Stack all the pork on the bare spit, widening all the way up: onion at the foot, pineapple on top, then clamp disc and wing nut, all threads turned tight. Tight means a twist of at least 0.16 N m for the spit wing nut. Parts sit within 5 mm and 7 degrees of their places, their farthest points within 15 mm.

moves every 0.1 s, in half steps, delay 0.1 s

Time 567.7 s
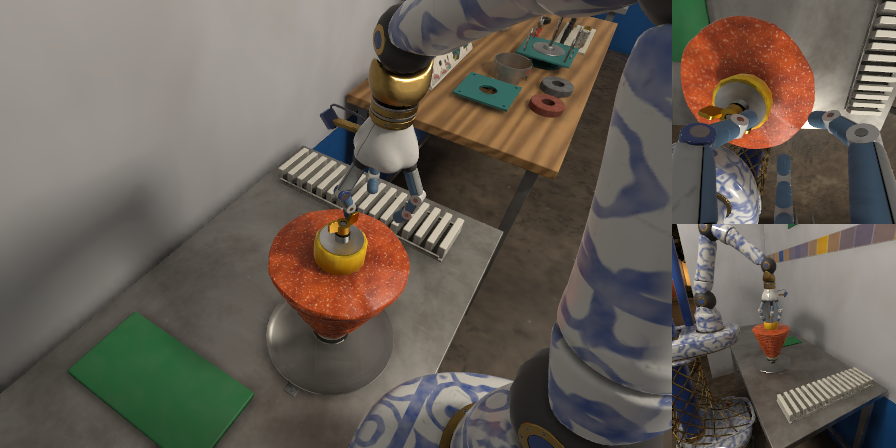C545 R526609372499600500587501550065t500458647i534520647m465520647e548505306

R505500456
R488500459
R474500466
R461500478t500497501
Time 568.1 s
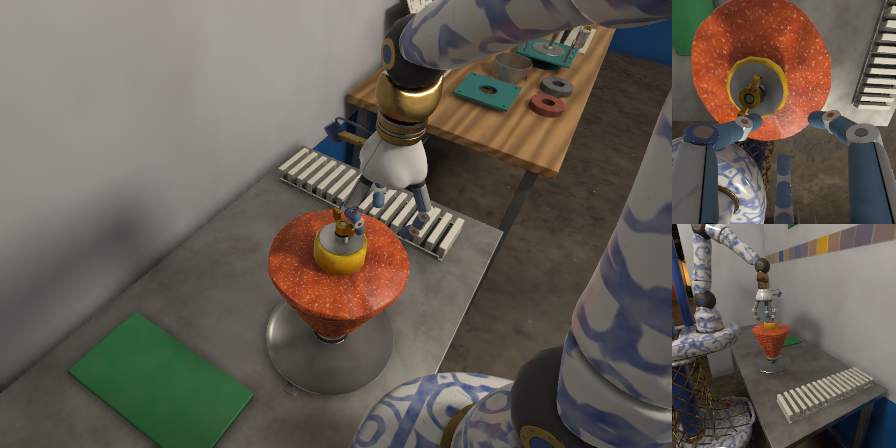C545 R526609363499600501587501550061t500464646i534520647m465520647e552503300

R457500492t500496501
R457500510t500495501
R464500526
R477502536t500496501
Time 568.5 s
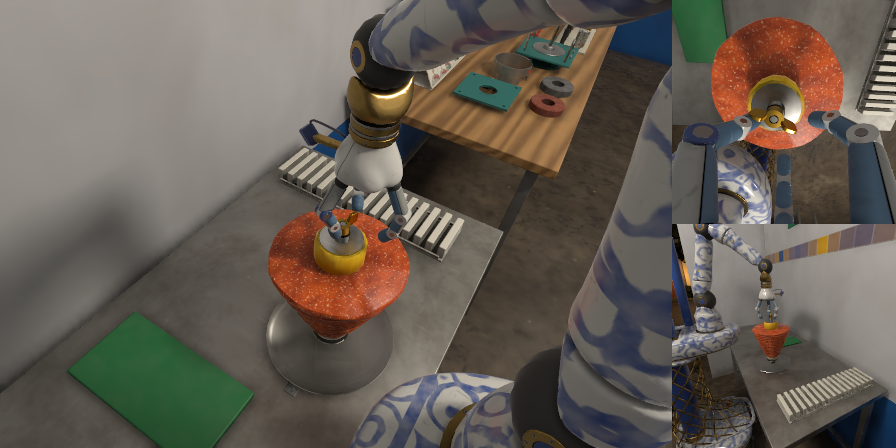C545 R518609363499600500586500550063t500461646i534520647m465520647e550504300

R490502541
R508500542
R523500537
R534500525t500502500
